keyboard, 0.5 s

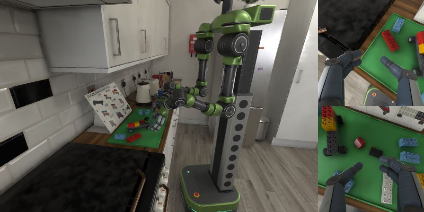R -42 469 1118, -62 78 -3, -22 -13 97, 38, tips 0 -28 146, 12 27 147, -12 27 146. L -40 437 811, -56 78 -26, -32 9 94, 42, tips 0 31 145, 12 -29 147, -12 -29 147. Base. Camera 1460, 0 35 94, 100 0 0

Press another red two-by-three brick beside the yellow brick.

R> d60 f14 w82 k1 e3 l1
